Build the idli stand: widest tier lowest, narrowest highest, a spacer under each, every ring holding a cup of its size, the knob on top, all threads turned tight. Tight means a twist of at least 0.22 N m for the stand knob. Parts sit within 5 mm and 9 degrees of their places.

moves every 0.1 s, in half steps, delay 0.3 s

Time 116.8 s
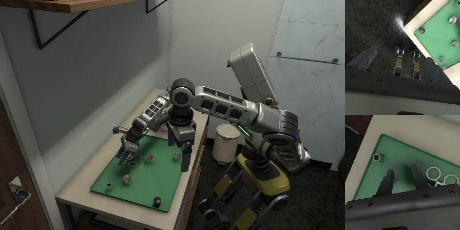C531 R441696451451585479461500592040e506639523 L507622385500600500468500595110e576589381

R480520443498490507500
R488512472497494505500
hold
hold
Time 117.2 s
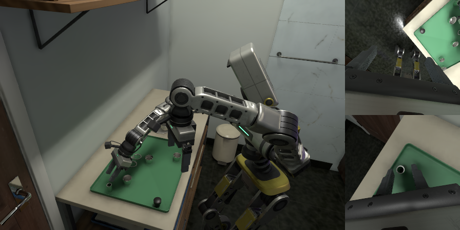C531 R435701433449581472451500587040e506645506 L507622385500600500468500595110e576589381

hold
hold
hold
R498518501
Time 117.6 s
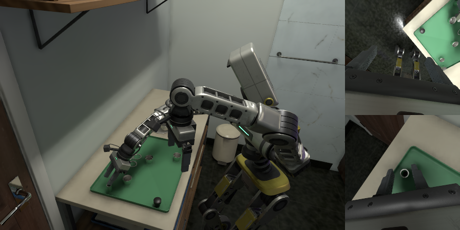C531 R435702432449581471450500587040e506646505 L508622385500600500468500595110e576589381

R498538501
R500546500
R500542500
R502530499
R502522499
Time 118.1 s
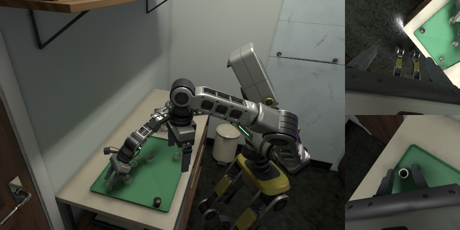C531 R434708433449581471451500587040e507649504 L507622385500600500468500595110e576589381

R500510500
R498506501
hold
hold
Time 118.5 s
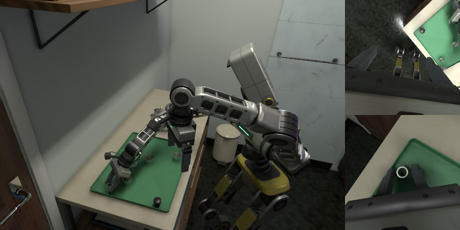C531 R435713432449581471450500587040e507652503 L507622385500600500468500595110e576589381

R502500499
R502500499502500499473
hold
R500500500500500500500
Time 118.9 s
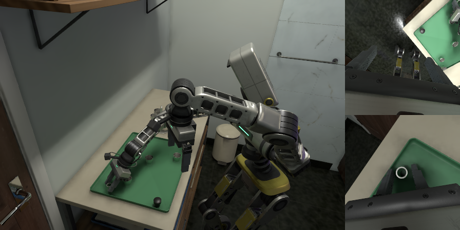C531 R434713432449581471450500587040e507652503 L507622385500600500468500595110e576589381

hold
hold
hold
R500472500
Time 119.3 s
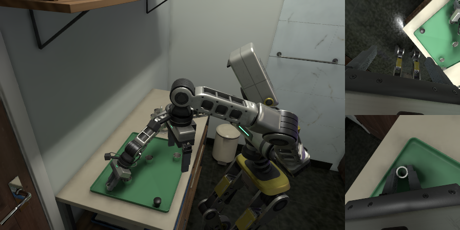C531 R434713432449581471451500587023e507652503 L507622385500600500468500595110e576589381

R501446504500502500500
R509426526500506500500
R521428554500510500500
R529436581500516500500
R537450596499518498500
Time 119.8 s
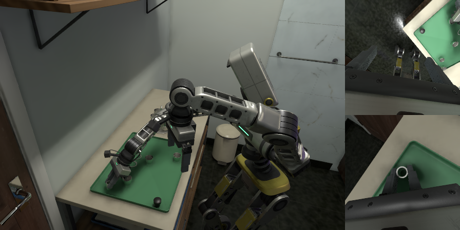C531 R435706433448581472451500587023e506647507 L507622385500600500468500595110e576589381

R538460601499520498500
R539464605500522500500e520466594
R539466605502524499500
R542466607501524498500
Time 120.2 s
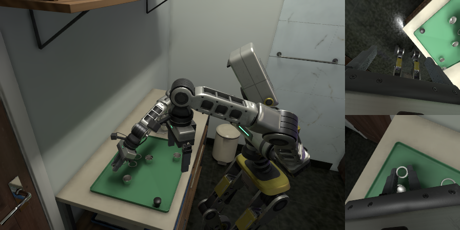C531 R441693451446581477462500592023e507638528 L507622385500600500468500595110e576589381

R542468607499526498500
R540468607500526500500
R540470607502526499500
R542472607502526499500
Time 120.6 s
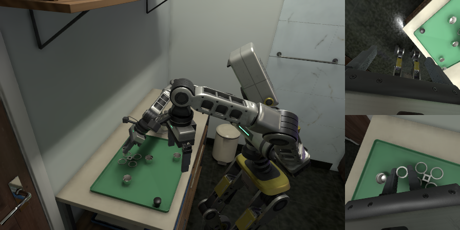C531 R450685473443581487478500598023e514633547 L507622385500600500468500595110e576589381

R542474609499528498500
R542474609499528498500e561502570
R542474609502526499500
R542474609502526499500
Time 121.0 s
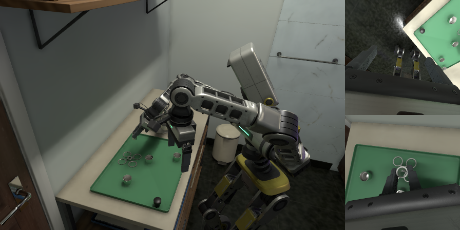C531 R459679495441581498497500600023e524633563 L507622385500600500468500595110e576589381

R542476609500528500500
R543478611499526498500
R543480611502526499500
R543482611502524499500
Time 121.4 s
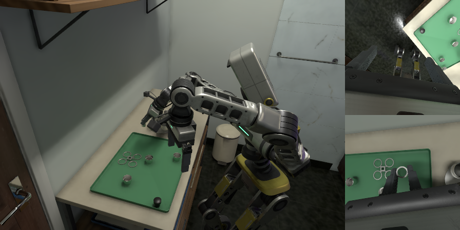C531 R468673518442581509516500599023e538637576 L507622385500600500468500595110e576589381

R542484609500524500500
R544486608499522498500
R544492608502520499500
R541500603502520499500e568546514
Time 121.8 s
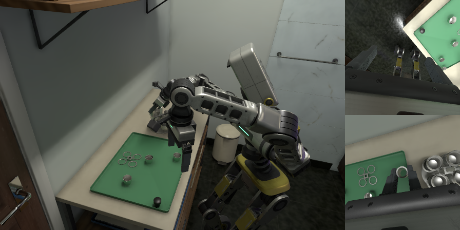C531 R476670538444581519532500595023e550642583 L507622385500600500468500595110e576589381

R532512580500516500500e556538507
R521520554500510500500e542528503
R511516526502506499500e526512503
R504506507
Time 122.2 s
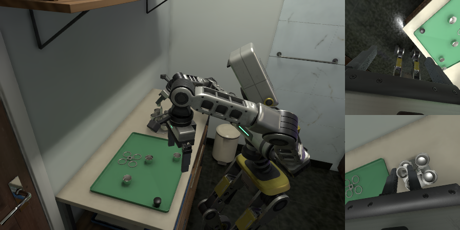C531 R486668563448581527547500588023e569653588 L508622385500600500468500595110e576589381

hold
hold
R498506501
R498514501
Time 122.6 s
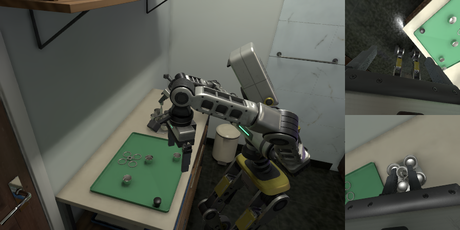C531 R488671568449581530550500586023e572655589 L507622385500600500468500595110e576588381

R500520500
R502524499
R500526500
R499528498
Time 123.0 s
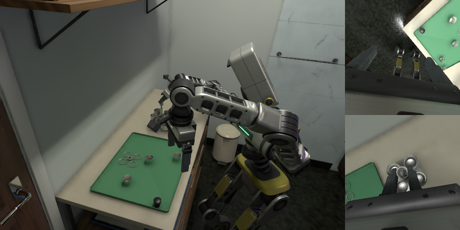C531 R488673568449581530550500586023e573655589 L507622385500600500468500595110e576588381

R499540498
R500548500
R500548500e515512500
R500538500e508508500
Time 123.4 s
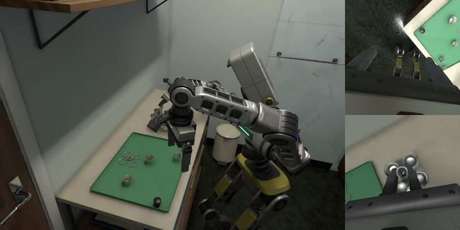C531 R488679568449581530550500586023e575655589 L507622385500600500468500595110e576588381

R500522500
R500510500500500500514
hold
hold
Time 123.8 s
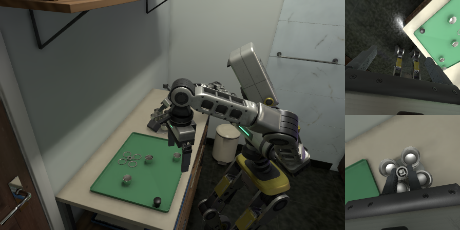C531 R488688568449581530550500586023e577656589 L508622385500600500468500595110e576589381

hold
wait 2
R520486488
R537472475
R539468452498498499500
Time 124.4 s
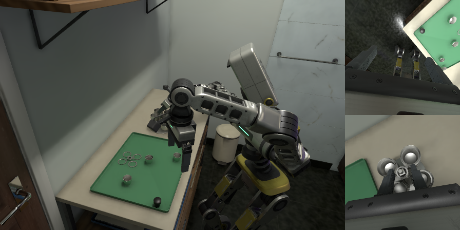C531 R488689568449581530550500586037e577656589 L507622385500600500468500595110e576589381

R525474431497496497500
R493490415498494494500
R464506406498494494500
R447518405496492493500
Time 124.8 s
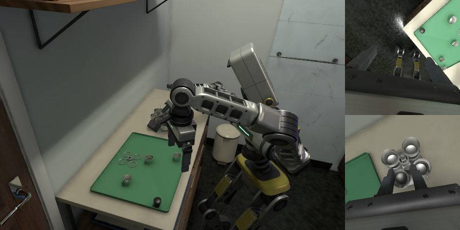C531 R495683559449582528549500587037e576655589 L508622385500600500468500595110e576589381

R443522406496492493500
R442522408496490493500
R442522410496490493503e403454448
R442524410496490493500e409458442
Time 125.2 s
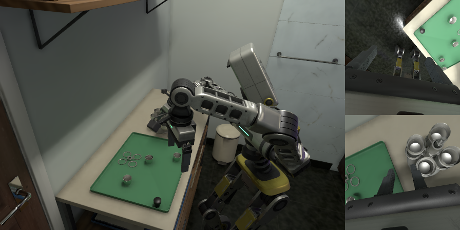C531 R485686539452584524545500589037e553645585 L507622385500600500468500595110e576589381

R440524411496490493500e412464431
R438528411496490493500e420474427
R439528413496490493500
R439528413496490493500
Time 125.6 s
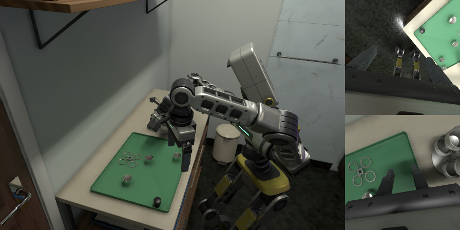C531 R473691520456588519538499592040e533636572 L508622385500600500468500595110e576589381

R439528413496490493500
R437530416496492495500
R441532423496492495500
R454530438
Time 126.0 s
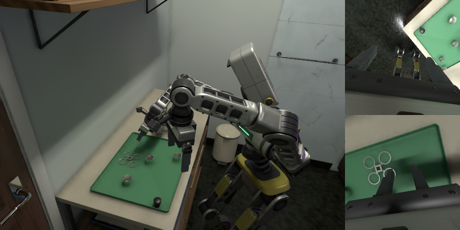C531 R459697501460591514532500595040e518634554 L507622385500600500468500595110e576589381

R467526457499496498500
R482516480499496498500
hold
R498498501
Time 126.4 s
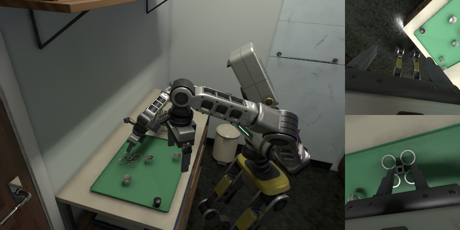C531 R450703487462592512528500596040e510637539 L507622385500600500468500595110e576589381

hold
R500502500
R500520500
R501540502e496512493
R501550502e495516491
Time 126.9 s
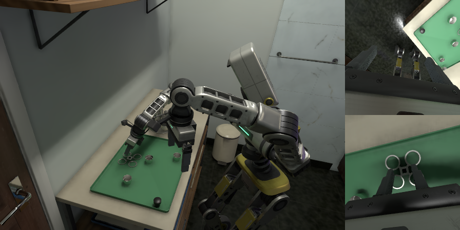C531 R449704487463592511527500596040e510638538 L508622385500600500468500595110e576589381

R500548500
R502536499
R502524499
R500512500
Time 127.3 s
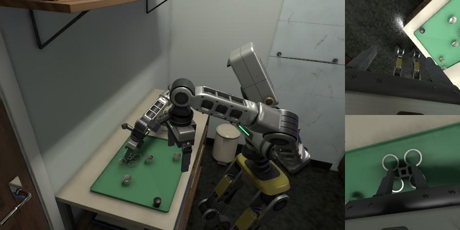C531 R449712487463592511527500596040e509641537 L507622385500600500468500595110e576589381

R500506500
hold
R500500500500500500474
hold
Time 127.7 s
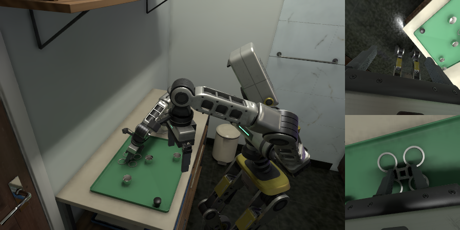C531 R449717487463592511527500596040e509643537 L507622385500600500468500595110e576589381

hold
R500500500
hold
hold
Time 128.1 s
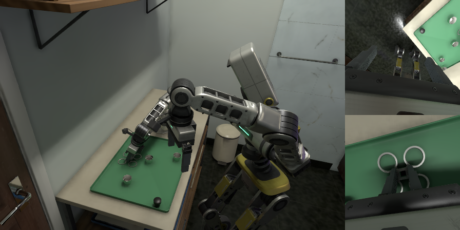C531 R449717487463592511527500596024e509643537 L508622385500600500468500595110e576589381

R500476500
R501450502
R505424511
R513412523
R520414544
R530426564
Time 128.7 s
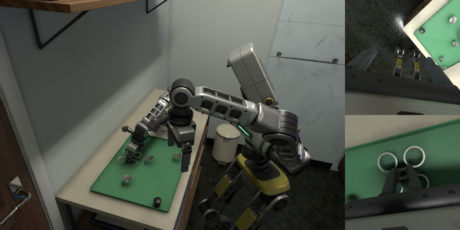C531 R449710487463592511527500596024e510639539 L507622385500600500468500595110e576589381

R536438577500500500500e543474575
R539444583
R540450586
R540456586
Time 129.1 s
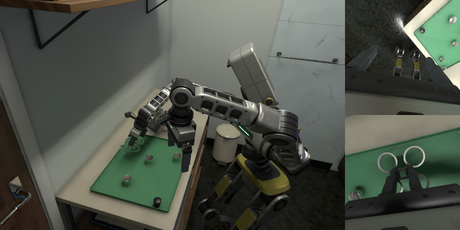C531 R454693498462592510527500596024e517632553 L507622385500600500468500595110e576589381

R541460588
R543462590
R543464590
R542468592
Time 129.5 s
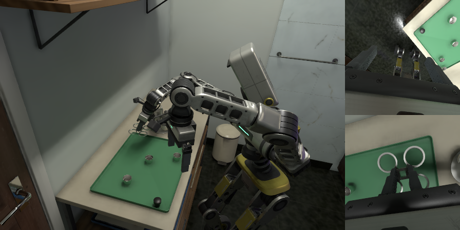C531 R463683516462592510527500596024e530633569 L507622385500600500468500595110e576589381

R542470592500498500500
R544474594
R544478594
R544482594
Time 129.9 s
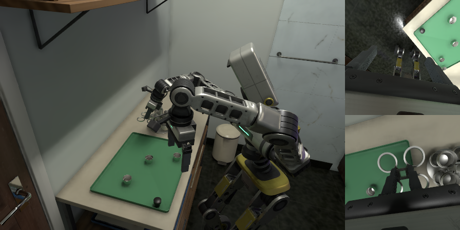C531 R472675535462592510527500596024e545639581 L507622385500600500468500595110e576589381

R542492594
R541502588e559546513
R531516566
R519526540
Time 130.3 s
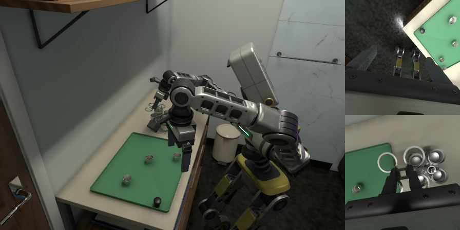C531 R482671555462592510526501597024e561648587 L507622385500600500468500595110e576589381

R509520518
R504506505
hold
hold
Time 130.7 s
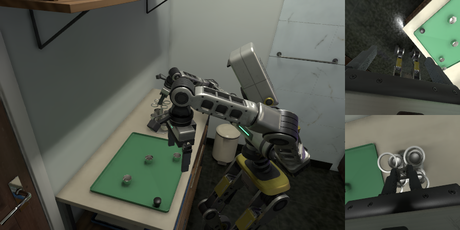C531 R487675568462592510526501597024e569655588 L507622385500600500468500595110e576589381

R500504500499500498500
R500510500499502496500
R500520500
R499526498
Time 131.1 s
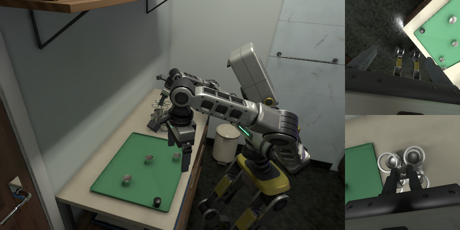C531 R488675568463592510526500597024e569654588 L507622385500600500468500595110e576589381

R500524500
R500520500
R500516500
R502512499
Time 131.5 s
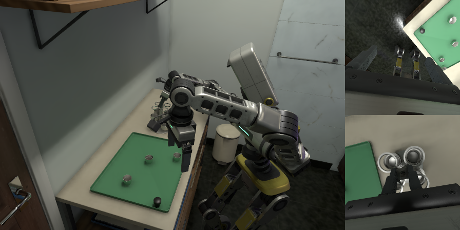C531 R487680568464593510527500596024e570655588 L507622385500600500468500595110e576589381

hold
hold
hold
R500500500
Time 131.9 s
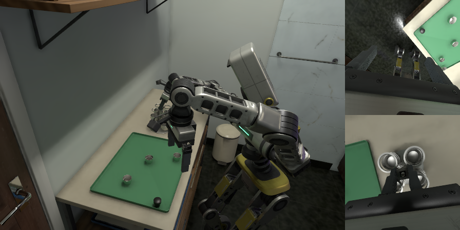C531 R488683568464593510527500596024e571655588 L507622385500600500468500595110e576589381

R500504500
hold
R500504500500500500514
hold
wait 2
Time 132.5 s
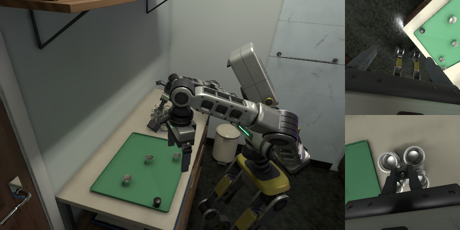C531 R488683568464593510527500596024e571655588 L507622385500600500468500595110e576589381

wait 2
R521486494
R545472483e516520498
R558466461500504500500
R553470438499508498500
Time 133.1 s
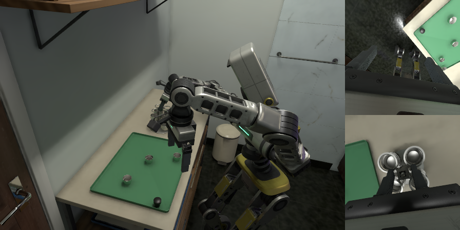C531 R488684568464593510527500596038e572656588 L507622385500600500468500595110e576589381

R528486413501512496500
R504506395498516494503
R492518388498520494500
R494522388499522496508
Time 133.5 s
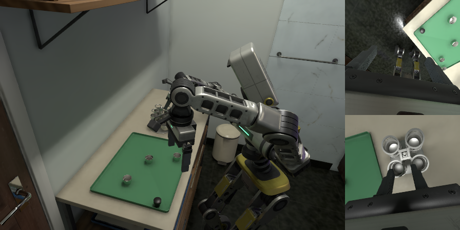C531 R499677558464593511531500595038e571655588 L508622385500600500468500595110e576589381

R503524389497522497500
R513526391496522495506
R525528394496522495500e406444443
R533532395497522497500e410448436
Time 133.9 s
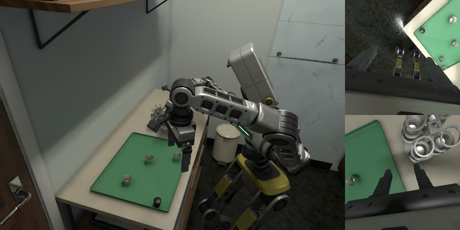C531 R498681535469594516544499590050e551643584 L507622385500600500468500595110e576589381

R541532400496524499500e415456426
R546538402495522497500e418464415
R544544405495520497500e422478405
R540548412497518497500e428492406
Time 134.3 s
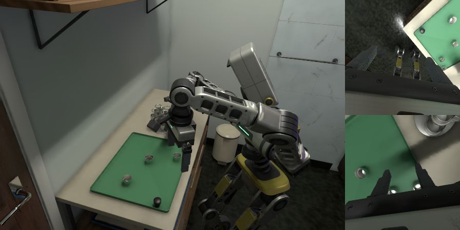C531 R504687512475595519558499581056e531632570 L508622385500600500468500595110e576588381

R528550434497514497500e448506425
R514546459498510499500
R505530482498506499500
hold
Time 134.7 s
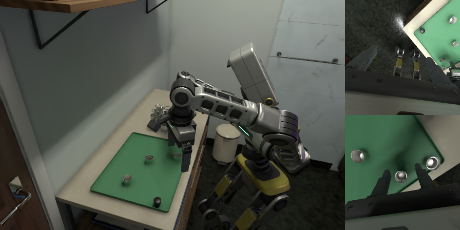C531 R513697493479596520569499573056e516629551 L507622385500600500468500595110e576588381

hold
hold
R498516501
R498532499
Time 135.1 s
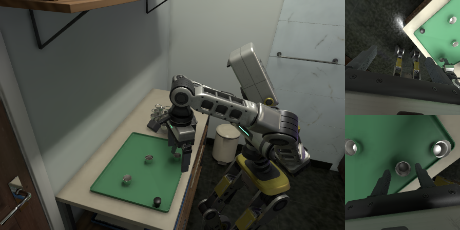C531 R514702489481596520571500570056e514631548 L508622385500600500468500595110e576589381

R498540499
R498536499
R500526500
R500518500
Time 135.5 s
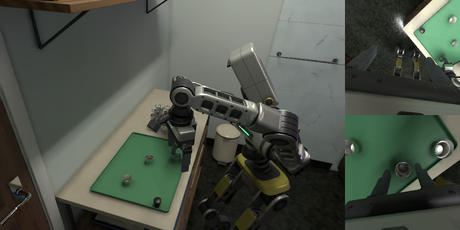C531 R513706489481596520571500570056e513634547 L507622385500600500468500595110e576589381

R500510500
hold
hold
R500500500500500500475
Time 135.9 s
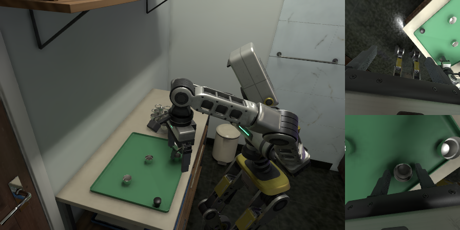C531 R513711489481596520571500570056e513636546 L508622385500600500468500595110e576589381

hold
hold
hold
hold
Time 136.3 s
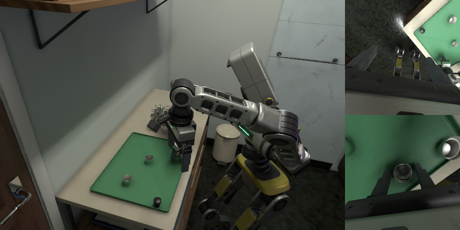C531 R513712489481596520571500570041e513636546 L508622385500600500468500595110e576589381

hold
R502476499
R499450502
R488430516500496500500e521464532
R476424532500492500500e534464549
R462428550500490500500e546478568
